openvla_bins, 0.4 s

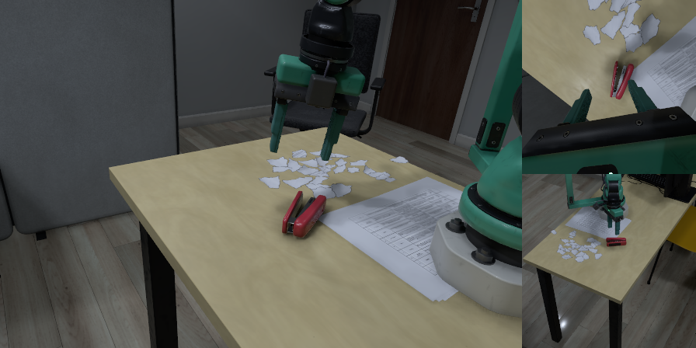R 58 -40 569, -18 86 48, 98 15 10, 66. Camera 1068, 6 -90 -43

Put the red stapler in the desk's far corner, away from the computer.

138 153 130 115 175 132 146
